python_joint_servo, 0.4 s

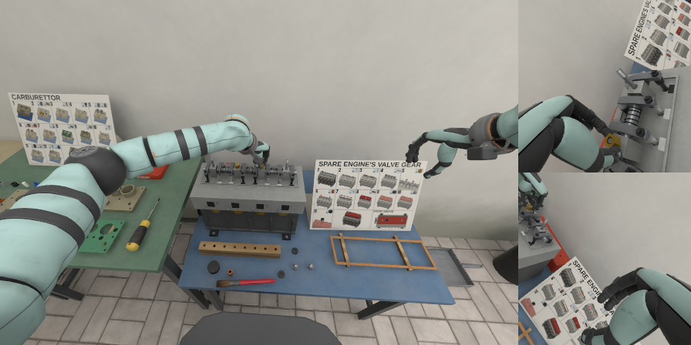R joints 52 100 -39 123 105 -69 53, 427 -329 1168, 0 0 -100, 98 21 0, 36, tips 12 15 104, 18 64 106, 3 63 105. L joints 75 35 -70 79 79 -62 48, 577 27 1008, -1 0 -100, -84 55 1, 6, tips 12 -27 103, 14 -54 105, 6 -38 53. Torso joints 337. Base. Head 3 43. Camera 97 5 1468, 69 4 -72, 6 -100 0
right.servo_j([0.908, 1.751, -0.672, 2.154, 1.834, -1.208, 0.930])
right.gripper.move(0.036)
right.move_thumb(0.012, 0.015, 0.104)
right.move_index(0.018, 0.064, 0.106)
right.move_middle(0.003, 0.063, 0.105)
left.servo_j([1.308, 0.605, -1.225, 1.380, 1.375, -1.090, 0.843])
left.gripper.move(0.006)
left.move_thumb(0.012, -0.027, 0.103)
left.move_index(0.014, -0.054, 0.105)
left.move_middle(0.006, -0.038, 0.053)
torso.move(0.337)
base.move(0.000, 0.000, 0.000)
head.move(0.059, 0.758)

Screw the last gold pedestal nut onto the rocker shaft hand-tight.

right.servo_j([0.909, 1.749, -0.673, 2.153, 1.834, -1.210, 0.931])
right.move_thumb(0.013, 0.016, 0.104)
right.move_index(0.018, 0.063, 0.106)
left.servo_j([1.397, 0.424, -1.303, 1.320, 1.298, -1.723, 2.080])
left.gripper.move(0.000)
left.move_thumb(0.013, -0.033, 0.103)
left.move_index(0.014, -0.047, 0.104)
left.move_middle(0.006, -0.037, 0.061)
head.move(0.058, 0.761)
